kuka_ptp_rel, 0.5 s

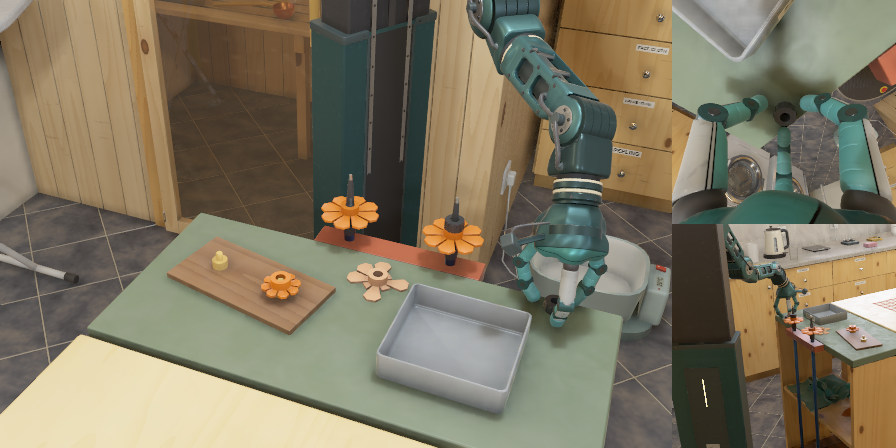R joints 22 29 54 -20 -47 -147, 546 -220 895, 0 0 -100, -70 71 0, 45, tips 0 -31 153, 27 15 152, -27 15 152. Torso joints 844. Base. Camera 1005 -944 1576, -66 50 -57, 60 80 1

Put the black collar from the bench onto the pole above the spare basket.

PTP_REL {A1 0.14, A2 0.24, A3 -0.58, A4 0.02, A5 0.33, A6 -0.04}
GRIP(43.7)
SET_thumb({thumb_x 0.0, thumb_y 1.6, thumb_z 0.0})
SET_index({index_x -0.9, index_y -0.7, index_z 0.0})
SET_middle({middle_x 1.4, middle_y -0.9, middle_z 0.0})
